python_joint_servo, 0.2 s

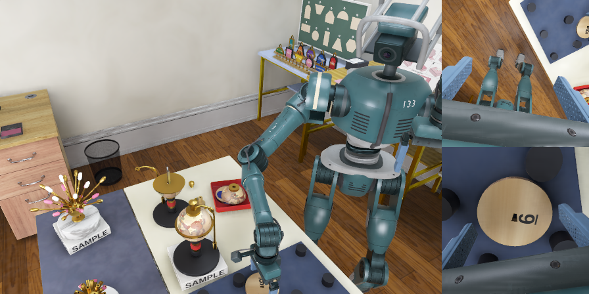R joints 54 34 -59 64 -120 85 77, 554 -289 816, 0 0 -100, -81 -59 0, 110. L joints 133 10 -111 66 -47 97 -129, 479 44 1256, 0 0 -100, 0 -100 0, 110. Torso joints 431. Base. Camera 1189 -229 1723, -80 -24 -55, -28 96 -1
right.servo_j([0.947, 0.592, -1.022, 1.111, -2.097, 1.486, 1.344])
right.gripper.move(0.110)
left.servo_j([2.323, 0.172, -1.945, 1.152, -0.817, 1.700, -2.255])
left.gripper.move(0.110)
torso.move(0.431)
base.move(0.000, 0.000, 0.000)

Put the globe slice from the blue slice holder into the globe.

right.servo_j([0.937, 0.580, -1.027, 1.084, -2.103, 1.462, 1.335])
